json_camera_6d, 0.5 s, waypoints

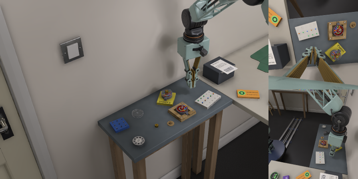R 274 -33 1555, 7 80 60, -92 28 -26, 4. Camera 990, -7 -80 -60
{"arm": {"position": [0.274, -0.033, 1.555], "rotation": [0.377, 0.539, -0.753, -0.924, 0.278, -0.264], "gripper": 0.004}}

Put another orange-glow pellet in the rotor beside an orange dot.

{"arm": {"position": [0.197, 0.003, 1.506], "rotation": [0.919, 0.183, -0.349, -0.388, 0.574, -0.721], "gripper": 0.000}}
